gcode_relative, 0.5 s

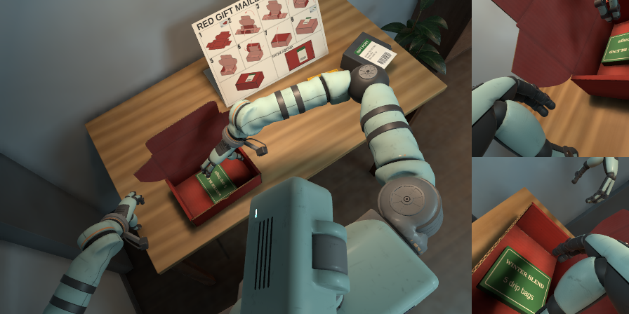R 468 -13 895, 1 0 -100, 13 99 0, 81, tips 12 -15 101, 17 93 102, 4 93 103. L 466 250 928, 7 -3 -100, -86 50 -7, 52, tips 12 -7 104, 17 -71 105, 3 -72 105. Base. Camera 53 77 1811, 41 -13 -90, -53 -84 -12

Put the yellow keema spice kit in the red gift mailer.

T1 G91 G1 X1.7 Y-121.5 Z7.9 A0.1 B0.2 C-26.9 S80.6
T1 M100 (thumb) -0.4 1.2 0.5
T2 G91 G1 X0.0 Y-0.9 Z0.2 A0.0 B0.0 C0.0 S52.8
